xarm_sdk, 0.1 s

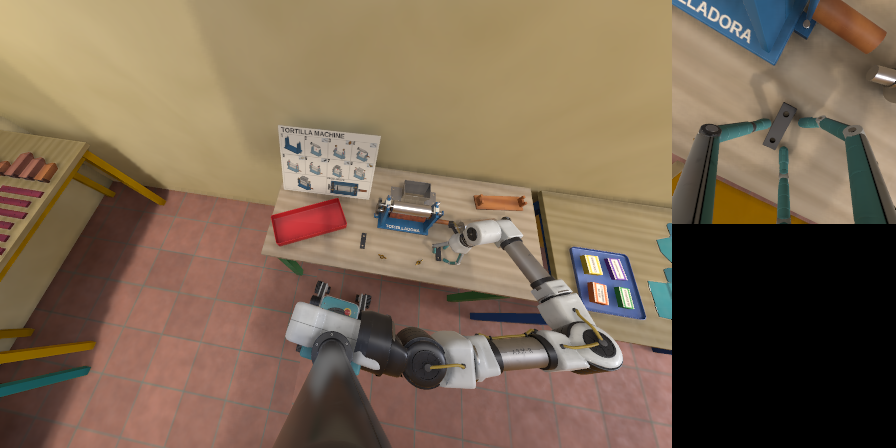R 452 -381 14, -1 3 -100, 11 -99 -3, 48, tips 0 -29 200, 27 16 200, -27 15 200. Base. Camera 81 6 1018, 35 11 -93, 28 -96 -1
arm.set_servo_cartesian([451.8, -380.7, 13.9, -178.1, 0.1, 6.6])
arm.set_gripper_position(234)
arm.move_thumb(0.0, -29.3, 199.6)
arm.move_index(26.9, 16.3, 200.4)
arm.move_middle(-27.0, 15.0, 200.0)
base.move(0.0, 0.0, 0.0)

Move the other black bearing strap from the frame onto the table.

arm.set_servo_cartesian([453.0, -380.2, 51.9, -178.0, 0.2, 2.5])
arm.set_gripper_position(197)
arm.move_thumb(0.0, -25.3, 199.6)
arm.move_index(23.1, 13.4, 200.1)
arm.move_middle(-24.5, 14.2, 199.5)
base.move(0.2, -0.1, 0.0)
